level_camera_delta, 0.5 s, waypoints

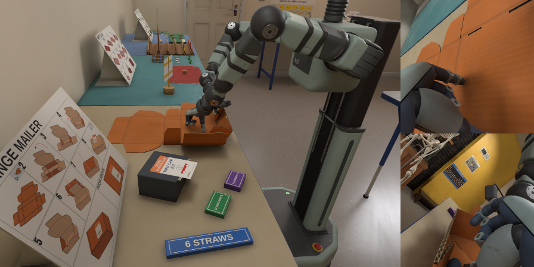R 104 462 982, 16 79 -59, 19 -61 -77, 31, tips 12 9 91, 13 69 92, 5 37 62, -8 34 55. L 3 508 921, -1 100 0, 71 1 -71, 63, tips 13 12 103, 13 -90 103, 6 -37 62, -9 -34 55. Base. Camera 1318, 2 50 87, 100 -4 0

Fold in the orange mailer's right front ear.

R463498557500529500500t502500500i500500500m500500500r500500500 L501511498501500501485t500484504i500503501m500500500r500500500 B500500500
